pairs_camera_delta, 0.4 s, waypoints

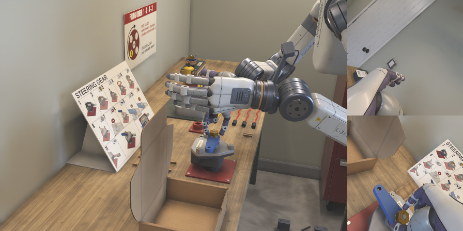R 134 51 1355, -2 92 39, -99 3 -11, 18, tips 22 25 124, 15 69 126, 7 45 63, -10 43 56, -22 41 51. L 34 -84 876, -76 -30 58, 64 -20 74, 96, tips 15 12 123, 21 -106 124, 4 -106 125, -13 -107 122, -28 -104 102. Base. Camera 725, 2 -92 -39

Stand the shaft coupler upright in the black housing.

R: position x=+0 y=-5 z=-1 rotation rx=+0.0 ry=+0.1 rz=+0.0 grip=+6 thumb thumb_x=-6 thumb_y=-4 thumb_z=+0 index index_x=+0 index_y=+4 index_z=+0 middle middle_x=-1 middle_y=-1 middle_z=+11 ring ring_x=+0 ring_y=-2 ring_z=+6 little little_x=+1 little_y=-3 little_z=+7 | L: position x=+0 y=+0 z=+0 | base forward=+0 left=+0 turn_left=+0.0
